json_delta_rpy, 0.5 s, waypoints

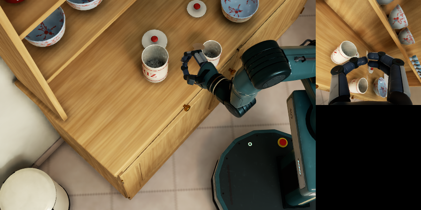R 442 -236 1157, 61 -74 -29, -32 -56 76, 0, tips 0 -9 108, 10 5 109, -10 5 109. Camera 548 343 2408, -2 -33 -94, -100 5 0

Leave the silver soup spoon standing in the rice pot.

{"arm": {"position": {"x": 126.2, "y": 1.5, "z": 10.3}, "rotation": {"roll": 7.4, "pitch": -4.2, "yaw": 0.0}, "thumb": {"thumb_x": 0.0, "thumb_y": 14.3, "thumb_z": -11.8}, "index": {"index_x": 0.0, "index_y": -13.5, "index_z": -9.5}, "middle": {"middle_x": 0.0, "middle_y": -11.0, "middle_z": -7.6}}}
